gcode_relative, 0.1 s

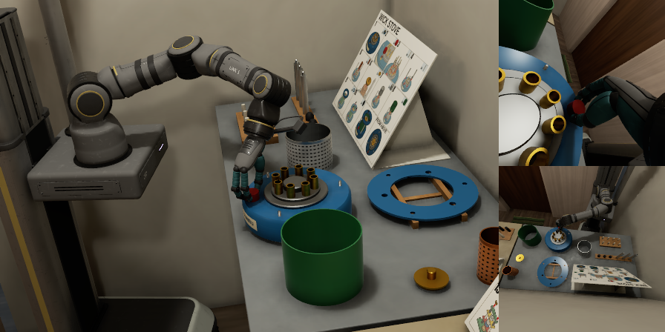R 480 -250 74, 0 0 -100, -56 -83 0, 23, tips 9 21 105, 21 56 106, 6 57 105. Base. Camera 693 -1377 734, -16 87 -46, 99 13 -10

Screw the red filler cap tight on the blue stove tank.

G91 G1 X0.0 Y0.0 Z0.0 A0.0 B0.0 C0.0 S7.3
